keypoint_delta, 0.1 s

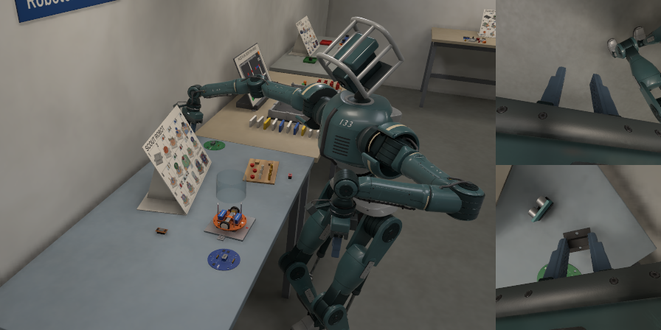R -246 907 1964, -16 98 -12, -66 -1 76, 29. L 274 796 1003, 1 100 1, 20 -1 98, 37. Base. Camera 1819, 2 48 88, 100 -4 0

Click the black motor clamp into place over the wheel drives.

R524479482488500519523501472 L500500500 B500500500
